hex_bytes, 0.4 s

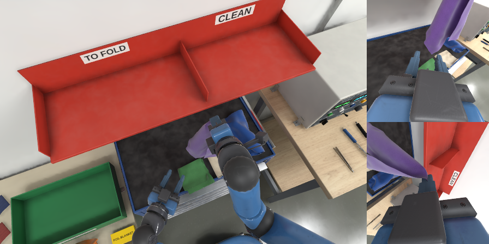R 85 596 294, -13 54 83, -42 -79 45, 2. L -45 797 173, 37 31 88, 92 0 -39, 40. Base. Camera 991, -2 90 44, 100 2 0

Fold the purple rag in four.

7F97E47FA8DD6A3611FFF80080080080080080092C800800800
